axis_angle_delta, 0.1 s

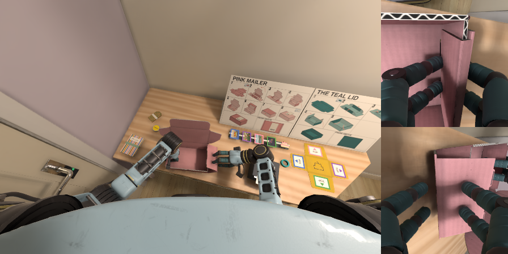R 329 -143 65, 9 75 -66, 7 65 75, 40, tips 18 -28 131, 19 28 131, -19 27 131, -19 -27 131. L 359 114 22, 2 18 -98, 9 98 18, 3, tips 19 12 129, 19 -8 128, -19 -8 128, -19 12 129. Base. Head 0 60. Camera 116 -2 775, 50 0 -87, 0 -100 0

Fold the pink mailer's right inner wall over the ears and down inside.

right position: 0.3 2.1 1.2; rotation: -0.99 0.12 0.00 4.6; gripper: 4.0; thumb: 0.1 0.1 0.0; index: 0.0 0.0 0.0; middle: 0.0 0.0 0.0; ring: 0.0 0.0 0.0
left position: -0.3 0.3 -1.0; rotation: 0.24 0.96 0.11 0.4; gripper: 0.0; thumb: 0.0 -0.9 -0.4; index: 0.0 1.4 -0.6; middle: 0.0 1.4 -0.6; ring: 0.0 -1.5 -0.7
base: 0.0 0.0 0.0
